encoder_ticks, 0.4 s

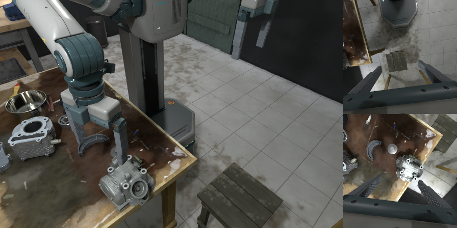R joints -36 126 12 84 121 -68 73, 569 -609 181, -1 -5 -100, 93 36 -2, 128. L joints 110 3 -89 73 -71 98 -109, 616 -73 310, 0 0 -100, 0 100 0, 128. Torso joints 599. Camera 968 -717 633, -56 49 -67, 65 76 1
1642,3483,2184,3009,3423,1280,2876,128,3304,2087,1033,2876,1238,3160,804,128,599

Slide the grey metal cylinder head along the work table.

1546,3519,2198,2926,3466,1328,3017,128,3304,2088,1034,2877,1239,3160,805,128,599
